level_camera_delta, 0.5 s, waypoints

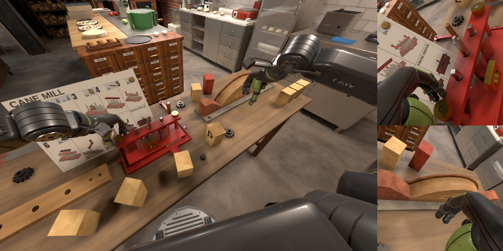R 247 312 429, 0 100 0, 3 0 100, 56, tips 15 11 124, 24 83 126, 6 82 125, -10 40 66, -21 39 59. L -258 379 270, -2 100 0, -16 0 -99, 38, tips 15 -20 125, 24 -73 125, 6 -74 125, -10 -40 64, -21 -38 57. Base. Camera 1317, 0 76 66, 100 0 0

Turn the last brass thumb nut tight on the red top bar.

R500500500500500500499t500500500i500500500m500500500r500500499l499500500 L462496503512500497500t500500500i500500500m500499500r500500502l500500502 B500500500
